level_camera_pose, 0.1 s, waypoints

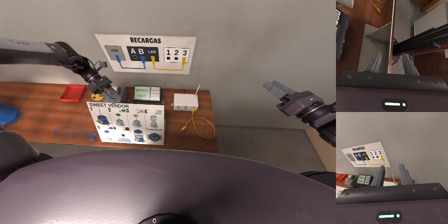R 375 309 279, -35 17 92, 93 20 32, 34. L -268 477 334, 61 67 -42, -4 -50 -86, 50. Base. Camera 767, 0 88 48, 100 0 0
R594577320465517592593520532034 L433619333561567458496450414050 B500500500

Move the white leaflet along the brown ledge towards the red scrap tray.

L437623332561567458496450414050
